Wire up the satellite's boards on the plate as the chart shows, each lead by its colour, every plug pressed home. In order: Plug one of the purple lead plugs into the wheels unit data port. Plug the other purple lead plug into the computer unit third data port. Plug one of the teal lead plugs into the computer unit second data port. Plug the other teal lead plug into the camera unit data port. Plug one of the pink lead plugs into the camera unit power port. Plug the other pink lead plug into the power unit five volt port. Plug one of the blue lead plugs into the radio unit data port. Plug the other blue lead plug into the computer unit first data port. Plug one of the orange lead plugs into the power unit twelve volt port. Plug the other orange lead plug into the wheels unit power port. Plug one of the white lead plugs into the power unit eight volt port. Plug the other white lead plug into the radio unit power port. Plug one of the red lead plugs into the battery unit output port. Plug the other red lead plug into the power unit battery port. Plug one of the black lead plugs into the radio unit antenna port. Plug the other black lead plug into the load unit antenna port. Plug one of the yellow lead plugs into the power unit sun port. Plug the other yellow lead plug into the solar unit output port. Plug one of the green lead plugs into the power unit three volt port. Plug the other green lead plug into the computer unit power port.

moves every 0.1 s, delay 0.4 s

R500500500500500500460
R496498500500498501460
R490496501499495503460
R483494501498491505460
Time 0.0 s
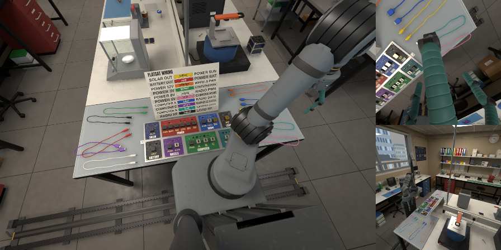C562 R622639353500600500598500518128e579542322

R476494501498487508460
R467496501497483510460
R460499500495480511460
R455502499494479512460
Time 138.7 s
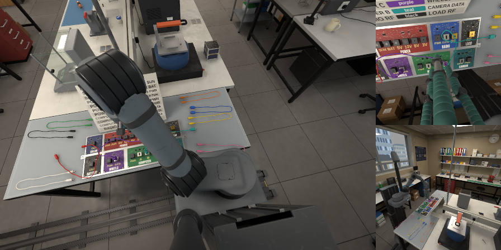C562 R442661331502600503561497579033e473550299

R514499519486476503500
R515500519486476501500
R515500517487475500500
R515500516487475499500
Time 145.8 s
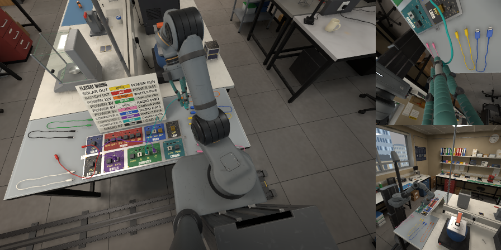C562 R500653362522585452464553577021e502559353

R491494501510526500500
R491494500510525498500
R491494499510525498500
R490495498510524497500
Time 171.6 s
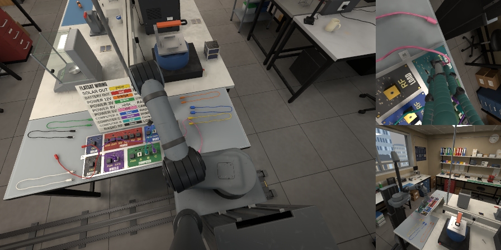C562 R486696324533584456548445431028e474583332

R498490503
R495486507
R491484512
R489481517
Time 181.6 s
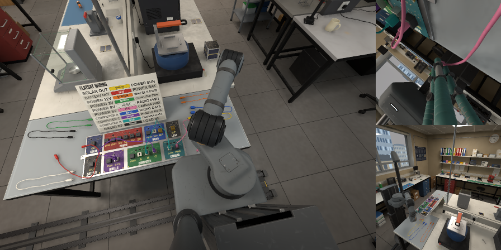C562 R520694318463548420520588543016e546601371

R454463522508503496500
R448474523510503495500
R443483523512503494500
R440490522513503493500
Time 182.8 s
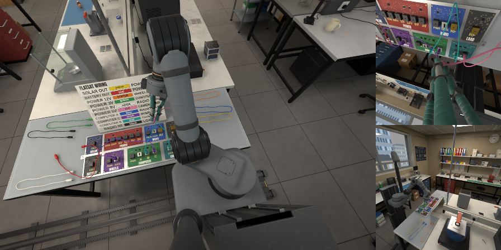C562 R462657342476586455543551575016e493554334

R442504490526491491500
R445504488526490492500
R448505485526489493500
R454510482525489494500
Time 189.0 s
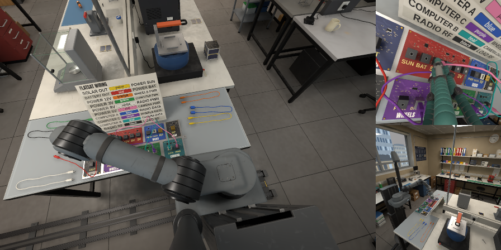C562 R401696330507589545516454587015e436590285

R500499500
hold
hold
hold
hold
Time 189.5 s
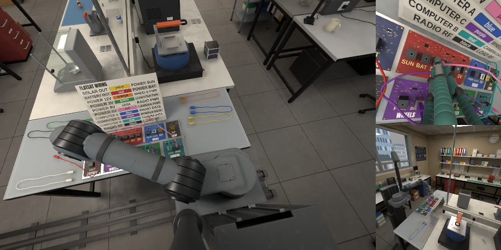C562 R401696330507589545516454587024e436590285

R500497499
R499494497
R498488492
R498483487
R497479483
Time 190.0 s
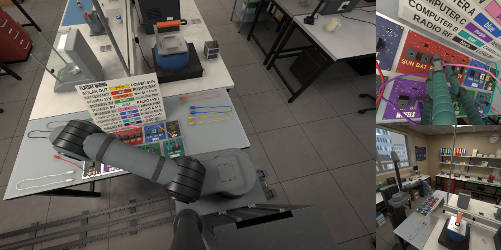C562 R401696330507589545516454587033e436590285

R497474483
R499467489
R502460496499501500500
R508453501496504501500
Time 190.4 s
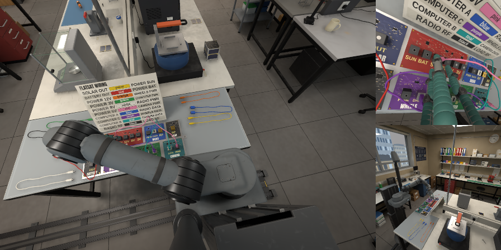C562 R400690326507589545516454587033e437586283

R517455506492508501500
R531473514486513503500
R542493521482516505500
R549501526481517506500
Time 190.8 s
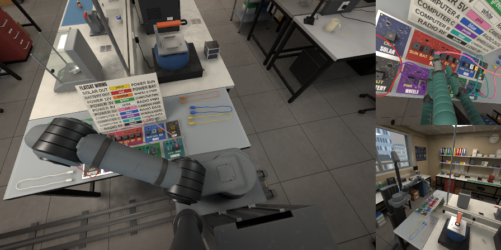C562 R401674322506589544517455588033e441576279

R552501526481517507500
R553500526482517508500e539485542
R554500526483517510500e541488541
R554502525484517510500
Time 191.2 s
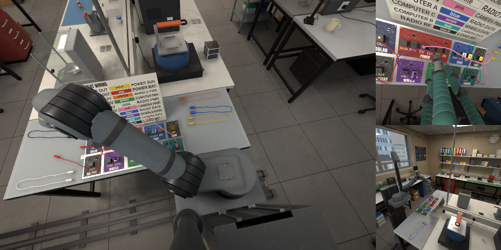C562 R412665327507596527533472590033e452562289

R554503526485516511500
R553504525486516511500
R553505525486516512500
R553508523487515513500
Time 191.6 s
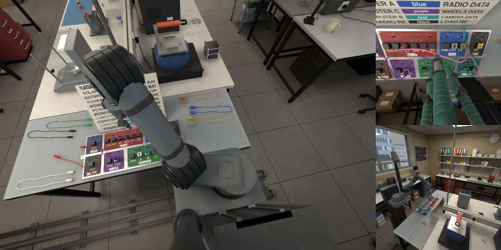C562 R437665339496600497558505581033e469555307

R552510523489514514500
R552511524490514514500
R551511523491514514500
R551513523492514514500e562528539
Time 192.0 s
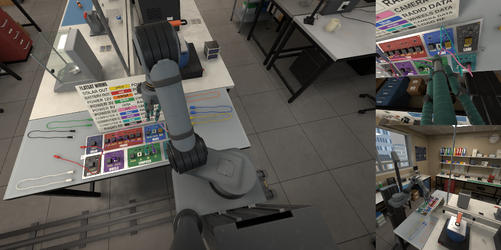C562 R460667350476595480572531562033e488553326

R551515522493514514500
R550517522494514514500
R550518522495514515500
R550519522496513515500
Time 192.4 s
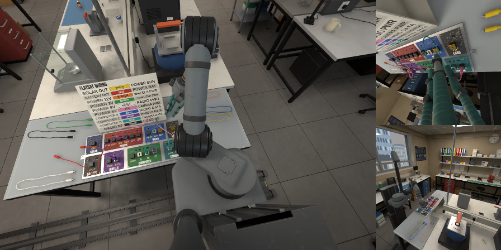C562 R482672360451584474574555539033e512560345

R550520522496513515500
R548521522497513514500
R546522521498513513500
R536526517500511511500
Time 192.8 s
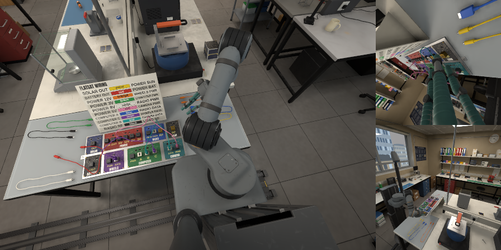C562 R504679371429568480565574519033e541575360

R523528512500508507500
R508525507500504503500
R499520503501502500500
R497512501501501499500
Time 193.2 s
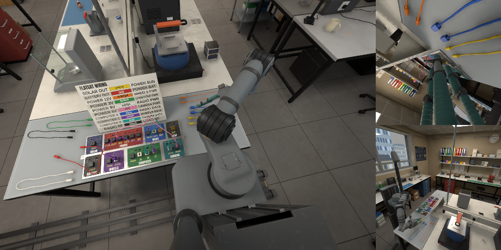C562 R525689380414550491550587504033e570597365

hold
R500500500
hold
R496501500
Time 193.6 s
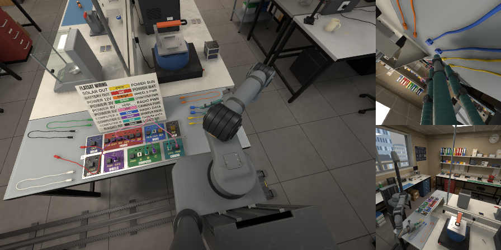C562 R529698383411545496545589502033e579612365

R486504501
R476507502
R473509502500499500500
R477510502
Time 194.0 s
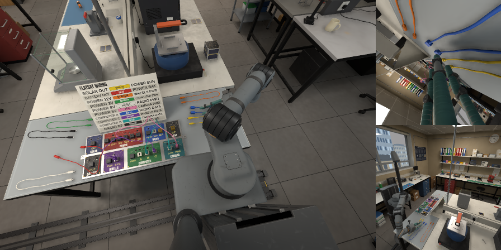C562 R529699383411545496545589502033e579613365

R485509502
R492508501
R497506500
R499505499
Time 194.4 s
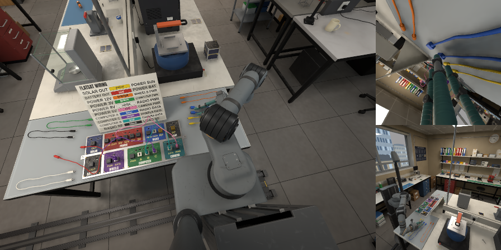C562 R519702384411545495545589503033e573615367

R500503500
hold
hold
R500503500500499499483
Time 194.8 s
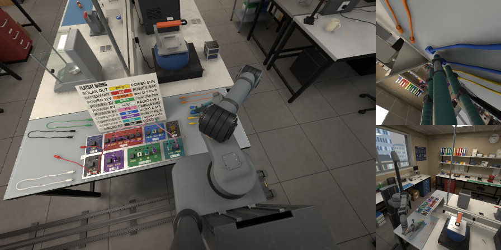C562 R516705384411545495545589503033e570618368

hold
hold
hold
R500501498499500500500
hold
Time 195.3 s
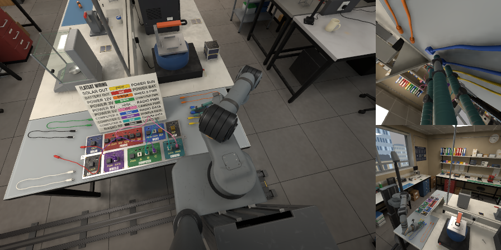C562 R516705384411545495545589503033e570618369

hold
R500501500500500499504
hold
hold
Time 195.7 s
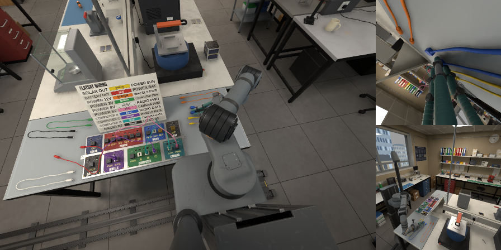C562 R516706384411545495545589503022e570619368

R499492500
R499481500
R498469499499499498500
R497461498499499497500
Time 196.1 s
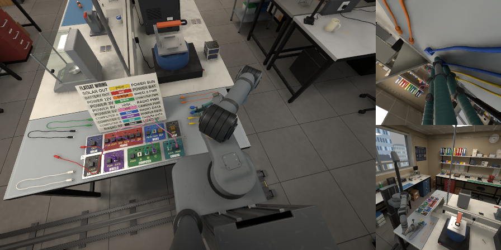C562 R516706384411545496545589503021e570618369

R494452496500499495500
R490445494500498493500e472436483
R485444492500497488500e459430477
R479447488500497485500
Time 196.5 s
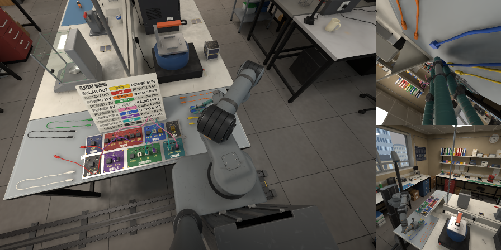C562 R515698384412547496547588502021e568610368

R473457485501497481500
R468468482501497477500
R464482479502496475500
R462493478502496474500
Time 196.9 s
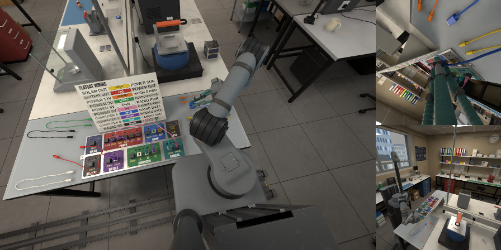C562 R511675381419559495559581504021e556581361

R462498478502497474500
R462499478503497474500
R461499478504497474500
R459499477504497474500
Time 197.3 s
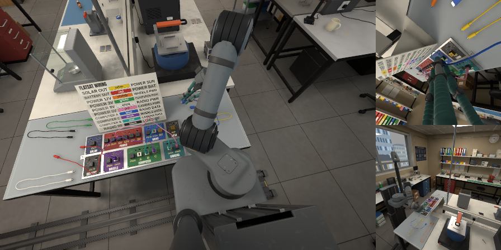C562 R498661373443582495582557508021e528555343

R458500477504497474500
R458500477505498474500
R459500477505498474500
R459500476505497474500
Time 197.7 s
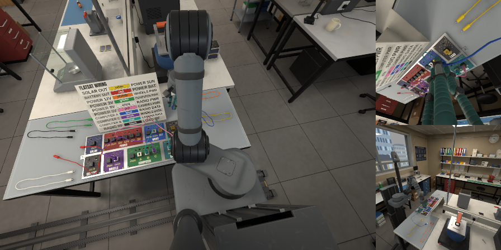C562 R482661363479598497597522514021e502548324

R462506478505497477500
R467516481505498481500
R480536487503499488500
R493552494501500495500
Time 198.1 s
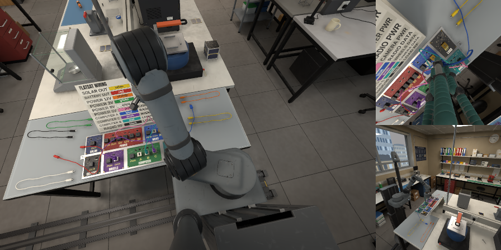C562 R464661353517599503597483518021e478552313

R500553499
R501544500
R501534499
R500524499500500501500e495518501
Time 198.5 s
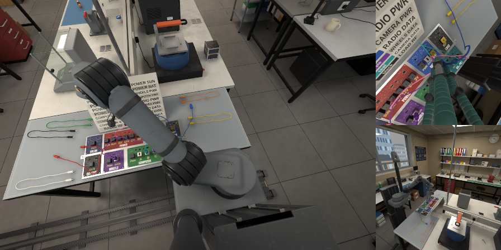C562 R450665345542590511588456519021e455567310

R500512500
R501504500
R501500500
hold
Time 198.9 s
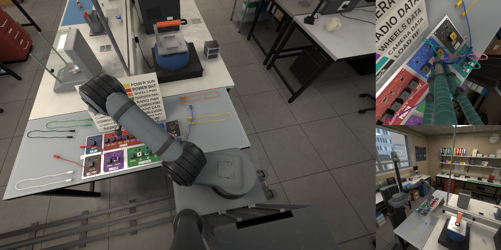C562 R449686344545589511587454519021e449579313

hold
R500493500
R499485500
R499482500
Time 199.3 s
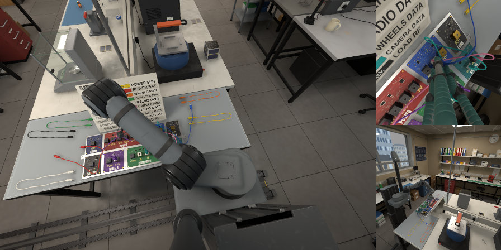C562 R449691344544589511587454519021e448582313

R499483498
R499490486
R498498474
R498509476501500500500
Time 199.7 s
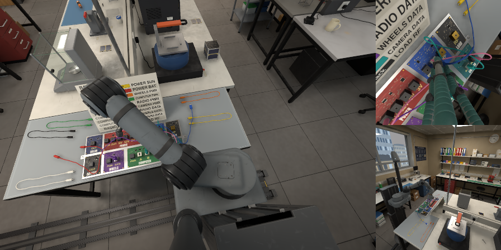C562 R449688344544589511587454519021e449580313

R499518486
R501523495
R500522500
R500513504
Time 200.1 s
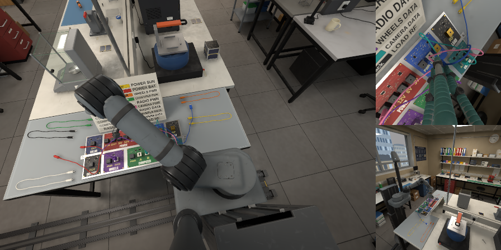C562 R448684338544589511587455519021e449576308

R500504508
R501500510
R502500511
R501500511
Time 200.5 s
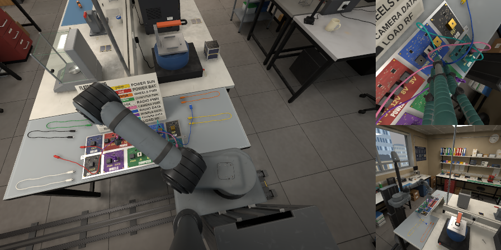C562 R449692334545589511587454519021e446581307

R500500510500500500490
R500500510
R500500510
R499500510
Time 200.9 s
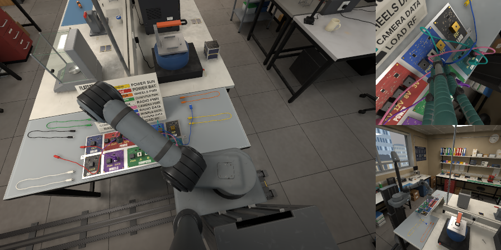C562 R449693338544589511587455519021e447582310

R499500509
R499500507
hold
R501500497
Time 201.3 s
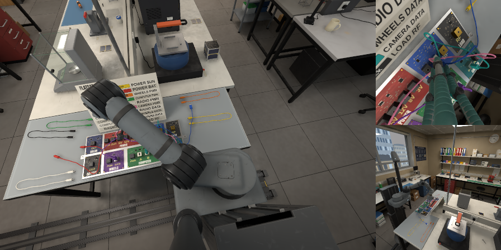C562 R449693343544589511587455519021e448583313

R501500493
R501499494
hold
R500499500
